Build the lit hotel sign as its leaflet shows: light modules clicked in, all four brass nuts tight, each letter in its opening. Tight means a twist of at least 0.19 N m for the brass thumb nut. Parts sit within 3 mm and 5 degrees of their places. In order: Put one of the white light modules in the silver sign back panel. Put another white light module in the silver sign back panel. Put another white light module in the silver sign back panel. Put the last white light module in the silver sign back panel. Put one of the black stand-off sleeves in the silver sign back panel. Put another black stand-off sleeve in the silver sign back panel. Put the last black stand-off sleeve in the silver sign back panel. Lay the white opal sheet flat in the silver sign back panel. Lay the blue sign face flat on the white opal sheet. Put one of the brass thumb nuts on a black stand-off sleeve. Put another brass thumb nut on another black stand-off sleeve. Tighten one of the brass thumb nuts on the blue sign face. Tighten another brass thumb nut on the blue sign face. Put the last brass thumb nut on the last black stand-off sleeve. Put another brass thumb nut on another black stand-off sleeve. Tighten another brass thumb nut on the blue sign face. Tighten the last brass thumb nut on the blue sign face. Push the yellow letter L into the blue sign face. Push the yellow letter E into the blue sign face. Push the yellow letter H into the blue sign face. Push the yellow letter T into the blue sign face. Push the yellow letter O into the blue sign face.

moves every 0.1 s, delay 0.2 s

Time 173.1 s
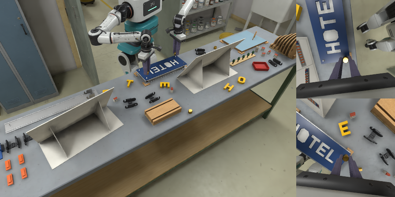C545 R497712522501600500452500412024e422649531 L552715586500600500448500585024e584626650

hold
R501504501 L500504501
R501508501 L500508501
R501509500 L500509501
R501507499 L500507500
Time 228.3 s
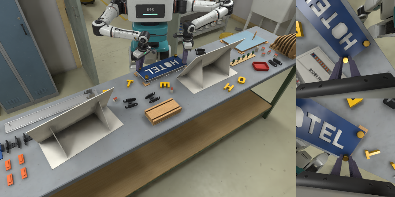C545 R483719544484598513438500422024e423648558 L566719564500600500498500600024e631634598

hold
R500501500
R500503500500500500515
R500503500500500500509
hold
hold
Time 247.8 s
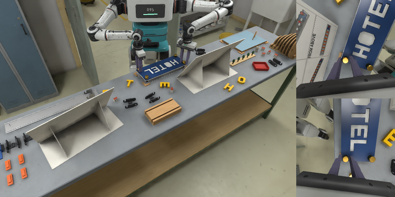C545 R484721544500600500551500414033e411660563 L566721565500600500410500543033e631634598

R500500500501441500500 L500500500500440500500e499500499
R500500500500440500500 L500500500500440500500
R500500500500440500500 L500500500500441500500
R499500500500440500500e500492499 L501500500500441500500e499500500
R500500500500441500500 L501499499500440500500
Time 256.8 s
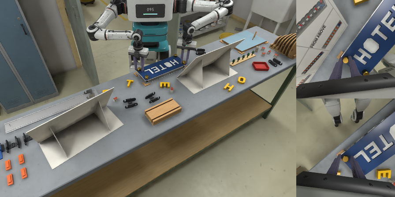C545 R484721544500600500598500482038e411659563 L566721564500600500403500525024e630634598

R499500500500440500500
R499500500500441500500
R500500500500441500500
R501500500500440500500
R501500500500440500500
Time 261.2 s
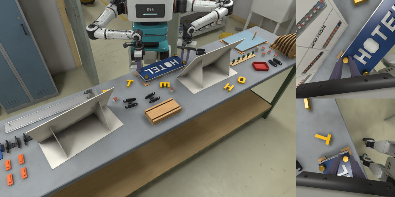C545 R484721544500600500501500600038e411657563 L566721564500600500403500525024e630634598

R500500500500499500500
R500500500500498500500
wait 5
R500500500500500500462
hold
hold
hold
hold
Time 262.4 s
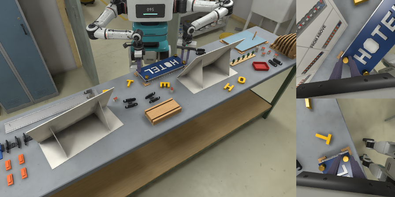C545 R484721544500600500499500600038e411657563 L566721564500600500403500525024e630634598

hold
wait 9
R500500500500502500500
R500500500500506500500
R500500500500510500500
R500500500500510500500
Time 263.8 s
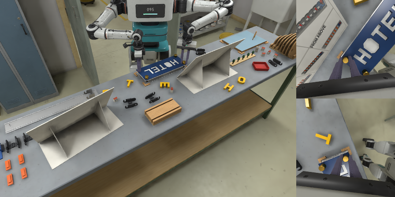C545 R484721544500600500500500600024e411657563 L566721564500600500403500525024e630634598

R500500500500497500500
hold
hold
hold
hold
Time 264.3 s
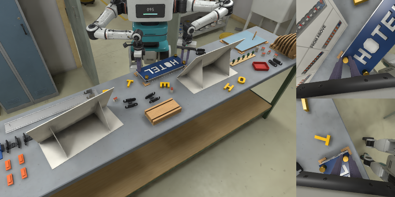C545 R484721544500600500505500600024e411657563 L566721564500600500403500525024e630634598

R500500500500498500514
hold
R500500500500499500500
hold
hold
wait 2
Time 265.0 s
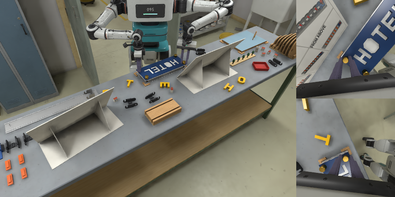C545 R484721544500600500504500600038e411657563 L566721564500600500403500525024e630634598

hold
R500490500 L500500500500500500514
R499480499500501500500 L500500500500500500509
R493475493500505500500
R485475486500511500540
R475479477500518500500
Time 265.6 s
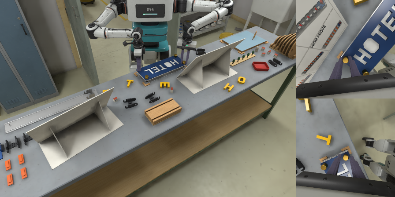C545 R483717544500600500504500600038e411655563 L566721564500600500403500525024e630634598

R468485470500523500500 L500499500
R464491466500527500500 L500491500
R463495466500529500500 L499481499
R464497466500530500500 L494475492
R464498466500531501500e493494504 L487475482500499500540
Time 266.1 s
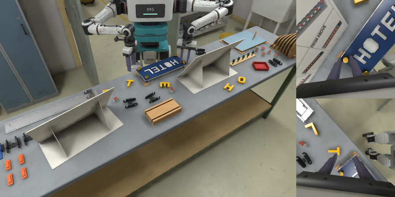C545 R470707531500600500538500592078e404651566 L566720564500600500403500525033e631633598

R463501465500531501500 L479480469500497500540
R464503465499530501500 L472485460500496500540
R464506466499529500500 L468491455501496500540e462486460
R465508467499527500500 L466495453500496500535e460491462
R469510471499522501500 L466498453499496500500e460498466
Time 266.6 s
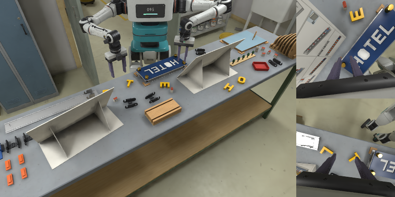C545 R450707512500600501583500556078e401649568 L557708552500600500402500521043e622627588

R475513476499518501500 L467501454499496500500e459502469
R482515482499513501500 L468504454499496501500e458505472
R489515489499508500500 L469508455499496501500
R495510495500504500500 L473511461499496500500
L478514468498497500500
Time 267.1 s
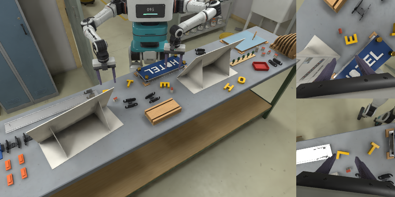C545 R434713498500600500598500520078e404650566 L539707527500600501401500514078e599626569

L485516477498498500500
L492516486
L497511493
hold
hold
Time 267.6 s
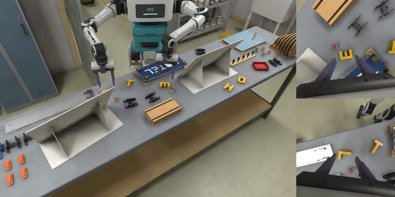C545 R433715496500600500599500516078e404652566 L528715512500600501400500509078e583633561

hold
R499509500 L500509501500499500500
R498518499500499500500 L500518503
R498525499 L499525504500499500500
R499526500499499500500 L499526503500498500500
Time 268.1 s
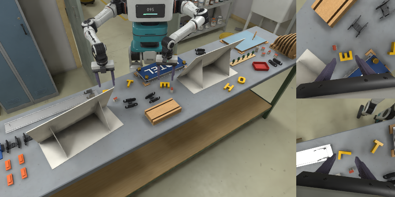C545 R433717496500600500599500516078e404652566 L528717512500600500400500508078e582634561

R499524501 L500524502500499500500
R499518500 L500518500
R500510499 L500510500
R500504500 L500504500
R500501500
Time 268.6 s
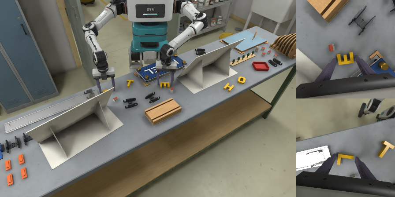C545 R432729496500600500598500518078e405658566 L528730513500600500400500507078e582640560

hold
R500500500500500500473 L501500500500500500473
hold
hold
R500500500
hold
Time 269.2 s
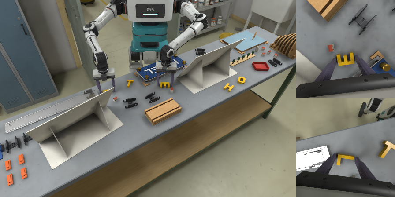C545 R432730496500600500598500518077e405658566 L528731513500600500400500507077e582641560

hold
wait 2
L499489500
L499478500
L499467501500502500500
L498461506500507500500e505477504
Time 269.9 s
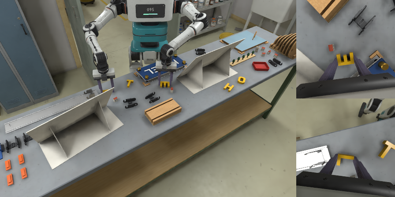C545 R432730496500600500598500518063e405658566 L528727513500600500400500507063e582640560

L492463519500517500500e508476506
L486470533501526500500e508480506
L483479541501532500500e507486505
L482487544501535500500e505490504
L482496545501535500500
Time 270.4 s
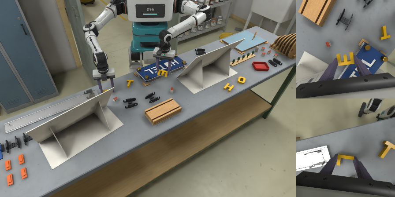C545 R432730496500600500598500518063e405658566 L524710523500600499407500536063e586629563

L482503543501533500500
L484512536501527500500
L488519527500520500500
L494522515500511500500
L498520505500504500500
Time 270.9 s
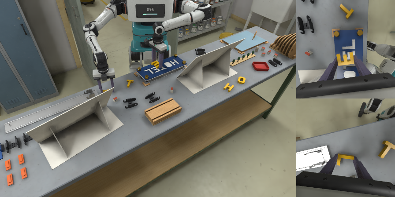C545 R432730496500600500598500518063e405658566 L515711545500600500442500582063e586627563

L500512501
hold
L500500500
hold
L500501500
L500503500
L500506501
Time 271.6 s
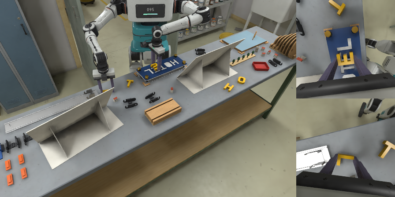C545 R432730496500600500598500518063e405658566 L514718547500600500448501585063e585631562

L500508501
L500508500500501500500
L500507500
L500506500
hold
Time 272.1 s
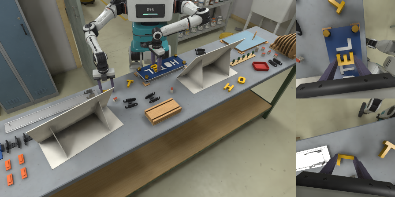C545 R432730496500600500598500518063e405658566 L514721548500600500448500585063e584633562

L500502500
hold
hold
L500500500500500500500
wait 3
L500500500500500500514
L500500500500500500509
hold
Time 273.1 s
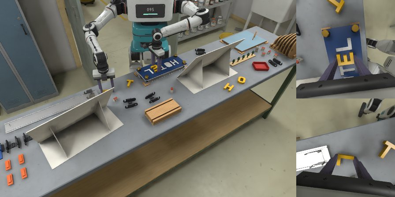C545 R432730496500600500598500518063e405658566 L514722548500600500448500586063e584633562

hold
hold
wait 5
R500496500
R500486500
R501475501 L500497500
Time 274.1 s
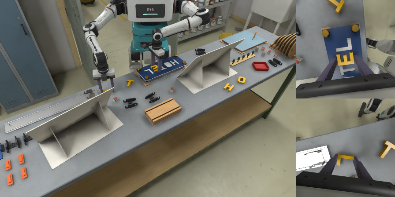C545 R432730496500600500598500518063e405658566 L514722548500600500448500586072e584633562

R504465503501502500500 L500489500
R512462508501506500500 L503480498500498500500
R528468518500512500500 L509473495499495500500
R542478526500518500500 L517469491498492499506
R548485530501522500500e504496497 L526466486497489499500
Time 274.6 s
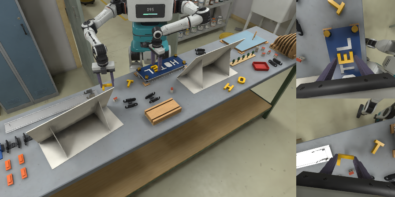C545 R435716498500600500599500514063e404653566 L514717547500600500447500585072e585631562

R549489530501524500500 L531464483497486499500
R549492530501525499500 L533463481497484499500
R549495531501525499500 L533463481496484499500e521481517
R549497531501526499500 L533463482496484500500e521482518
R549498531501526500500 L534464483496484500500e520485518
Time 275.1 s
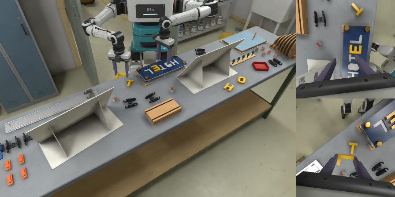C545 R459708513499600499596500473063e406652565 L528699540502600495430505571078e597622569

R549499531501526500500 L535464482496483500500
R549502530500525499500 L535465481496483501500
R548504530500523499500 L535465481495483501500
R545508528500520500500 L536466482495482502500
R538514524500516500500e526508495 L536468482495481502500
